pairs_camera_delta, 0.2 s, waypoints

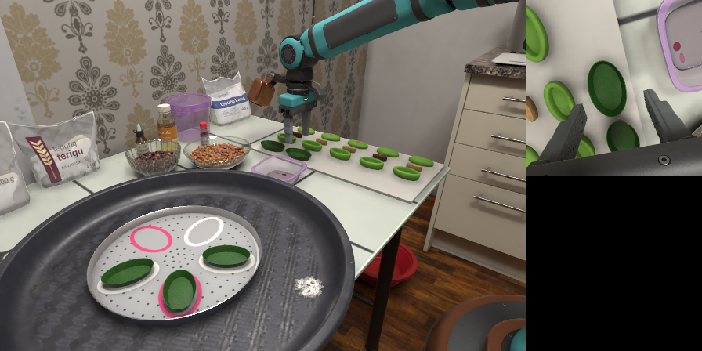R 96 -115 1009, 1 89 46, -68 35 -65, 66. Camera 449, -2 -89 -46

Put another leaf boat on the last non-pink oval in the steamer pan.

position x=+7 y=+13 z=+18 rotation rx=+0.3 ry=+1.0 rz=+0.2
